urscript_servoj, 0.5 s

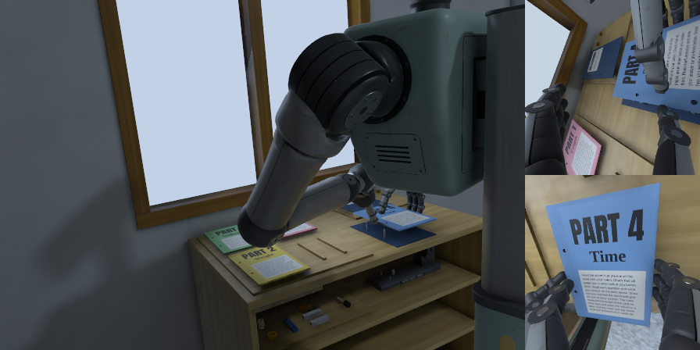R joints 102 92 -124 120 -61 -3 -137, 356 -411 68, 8 21 -97, -29 -93 -22, 116, tips 0 -68 145, 23 66 147, 0 66 147, -23 66 147. L joints 42 0 -89 95 2 -54 84, 434 -313 108, 53 -66 -53, -70 2 -71, 126, tips 0 76 145, 23 -74 147, 0 -74 147, -23 -74 147. Torso joints 747. Base. Camera -289 700 495, 74 -64 -22, -67 -74 -10
servoj([1.7762, 1.6073, -2.1585, 2.1027, -1.0718, -0.0465, -2.3948]) # right
rq_move(21) # right
set_thumb([0.000, -0.068, 0.145]) # right
set_index([0.023, 0.066, 0.147]) # right
set_middle([0.000, 0.066, 0.147]) # right
set_ring([-0.023, 0.066, 0.147]) # right
servoj([0.7262, -0.0024, -1.5449, 1.6607, 0.0400, -0.9367, 1.4585]) # left
rq_move(0) # left
set_thumb([0.000, 0.076, 0.145]) # left
set_index([0.023, -0.074, 0.147]) # left
set_middle([0.000, -0.074, 0.147]) # left
set_ring([-0.023, -0.074, 0.147]) # left
set_torso([0.747])
set_base([0.000, 0.000, 0.0000])

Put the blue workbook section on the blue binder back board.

servoj([1.7410, 1.5667, -2.1842, 2.0981, -0.9984, -0.0639, -2.3767]) # right
rq_move(52) # right
set_index([0.023, 0.060, 0.148]) # right
set_middle([0.000, 0.059, 0.148]) # right
set_ring([-0.023, 0.058, 0.148]) # right
servoj([0.7194, 0.0186, -1.5770, 1.6499, 0.0984, -0.8919, 1.4547]) # left
set_thumb([0.000, 0.075, 0.144]) # left
set_base([0.000, 0.000, 0.0001])
